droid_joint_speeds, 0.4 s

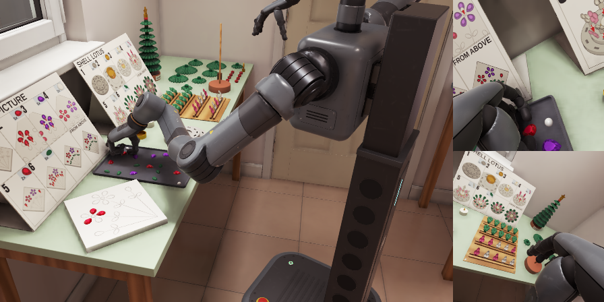R joints 69 131 -55 130 -71 56 -156, 419 -299 1096, 0 1 -100, 100 0 0, 96, tips 17 -13 122, 29 106 123, 6 107 125, -18 107 121. L joints 30 37 -41 88 12 -76 81, 653 244 763, 4 -6 -100, -81 -58 0, 11, tips 17 -27 107, 26 -65 109, 6 -44 75, -13 -40 67. Torso joints 601. Camera -251 1021 1455, 46 -73 -50, -83 -55 3

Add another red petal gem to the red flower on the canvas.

[0.00, -0.01, 0.01, -0.01, -0.01, 0.00, 0.01, 0.00, 0.000, 0.000, 0.000, 0.000, 0.000, 0.000, 0.000, 0.000, 0.000, 0.000, 0.000, 0.000, 0.00, -0.01, -0.01, -0.03, 0.00, 0.02, 0.00, 0.93, 0.000, -0.009, 0.001, 0.000, 0.009, 0.001, 0.000, 0.000, 0.000, 0.000, 0.000, 0.000, 0.000]
